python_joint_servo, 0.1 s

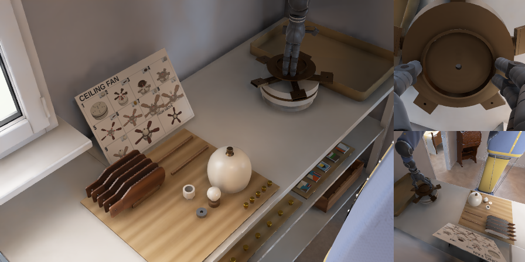R joints 98 58 -121 70 -69 13 -13, 802 -693 971, -1 1 -100, -45 90 2, 118, tips 0 -73 177, 15 67 178, -15 67 178. Torso joints 848. Base. Camera -21 677 1996, 53 -53 -66, -72 -69 -3
arm.servo_j([1.712, 1.010, -2.113, 1.222, -1.200, 0.219, -0.231])
arm.gripper.move(0.118)
arm.move_thumb(0.000, -0.073, 0.177)
arm.move_index(0.015, 0.067, 0.178)
arm.move_middle(-0.015, 0.067, 0.178)
torso.move(0.848)
base.move(0.000, 0.000, 0.000)

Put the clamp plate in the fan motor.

arm.servo_j([1.707, 1.010, -2.112, 1.222, -1.197, 0.216, -0.230])
arm.gripper.move(0.103)
arm.move_thumb(0.000, -0.056, 0.178)
arm.move_index(0.015, 0.053, 0.179)
arm.move_middle(-0.015, 0.055, 0.179)
